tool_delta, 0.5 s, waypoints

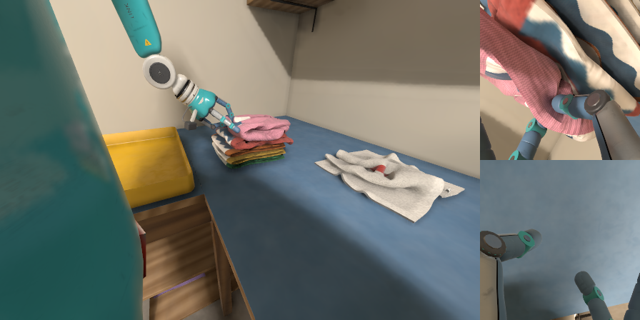R 500 53 -81, 0 100 1, -64 1 -76, 46, tips 0 -30 123, 96 0 108, 0 29 123, -97 0 108. L -41 140 494, 68 66 32, -60 75 -29, 1, tips 0 0 118, 96 0 108, 0 -14 122, -96 0 108. Base. Head 52 29. Camera 256, 0 48 88, 100 0 0

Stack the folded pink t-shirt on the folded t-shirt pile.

R500500500500500500501t500500500i500500500m500500500r499500500 L500491512505501499499t500493495i500500500m500513494 B500500500
